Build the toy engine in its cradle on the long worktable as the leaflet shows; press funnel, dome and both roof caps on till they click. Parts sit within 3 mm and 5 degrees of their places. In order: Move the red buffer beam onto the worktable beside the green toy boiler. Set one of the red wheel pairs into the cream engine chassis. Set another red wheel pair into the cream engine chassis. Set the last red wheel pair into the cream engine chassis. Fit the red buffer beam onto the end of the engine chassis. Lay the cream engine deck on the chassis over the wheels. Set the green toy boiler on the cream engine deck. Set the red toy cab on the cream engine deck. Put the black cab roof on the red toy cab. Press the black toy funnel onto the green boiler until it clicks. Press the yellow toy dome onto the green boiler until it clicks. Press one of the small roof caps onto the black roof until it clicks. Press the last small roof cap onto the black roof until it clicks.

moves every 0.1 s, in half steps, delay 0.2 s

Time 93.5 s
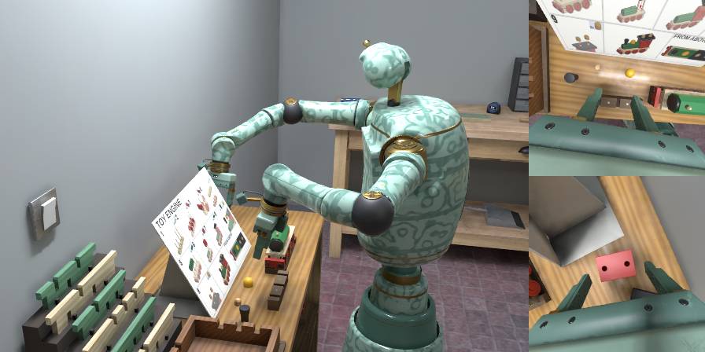C521 R459687673486594470409500542094e525615727 L499677575477597506525500597052e561620520

L483534430500442497500
L483540432500442497500
L483544437500444500500
L484548445500448500500
L488546463500460500500
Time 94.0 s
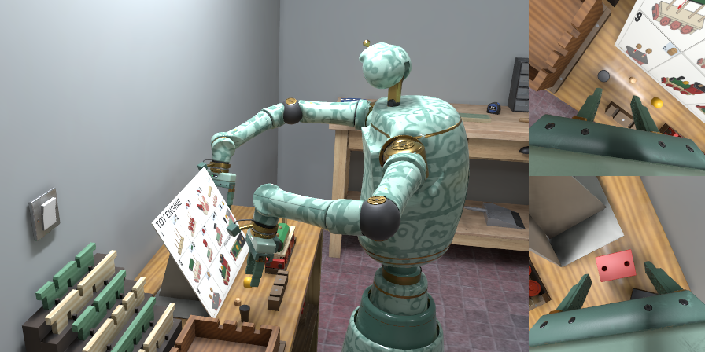C521 R459687673486594470409500542094e525615727 L494686556480598494470500595052e564622519

L492536481498474499500
L496520492498488499500
L500506497500496500500
hold
hold
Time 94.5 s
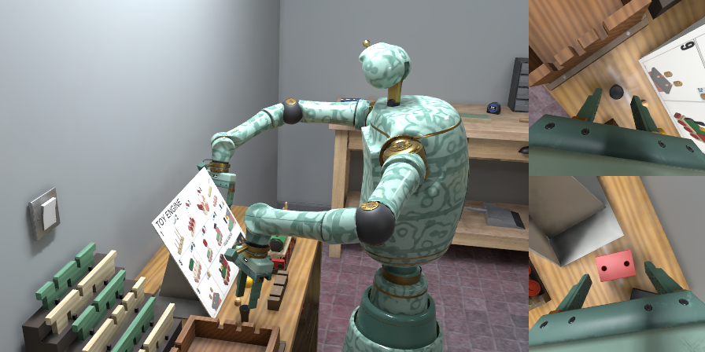C521 R459688673486594470409500542094e525615727 L491696548483598488445500583052e562626520

R502514494 L502498501
R501530488
R498532489
R497528488497500500500
R497522490
